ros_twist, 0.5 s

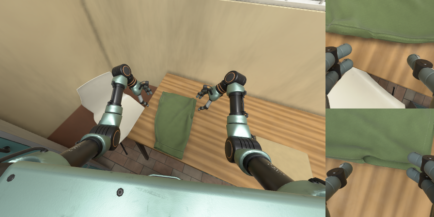R 591 -176 152, 5 47 -88, 100 -1 5, 74, tips 0 -46 146, 12 45 147, -12 45 147. L 589 151 151, 5 -47 -88, -100 -2 -5, 74, tips 0 47 146, 12 -45 147, -12 -45 147. Base. Camera 124 9 741, 56 6 -83, 10 -99 0

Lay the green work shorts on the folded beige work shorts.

right_twist: {linear: {x: 0.001, y: 0.002, z: 0.000}, angular: {x: 0.00, y: 0.00, z: 0.00}}
right_gripper: {position: 0.075}
right_thumb: {thumb_x: 0.000, thumb_y: 0.000, thumb_z: 0.000}
right_index: {index_x: 0.000, index_y: 0.000, index_z: 0.000}
right_middle: {middle_x: 0.000, middle_y: 0.000, middle_z: 0.000}
left_twist: {linear: {x: 0.001, y: 0.002, z: -0.001}, angular: {x: 0.00, y: 0.00, z: 0.00}}
left_gripper: {position: 0.075}
left_thumb: {thumb_x: 0.000, thumb_y: 0.000, thumb_z: 0.000}
left_index: {index_x: 0.000, index_y: 0.000, index_z: 0.000}
left_middle: {middle_x: 0.000, middle_y: 0.000, middle_z: 0.000}
cmd_vel: {linear: {x: 0.002, y: 0.230}, angular: {z: -0.422}}
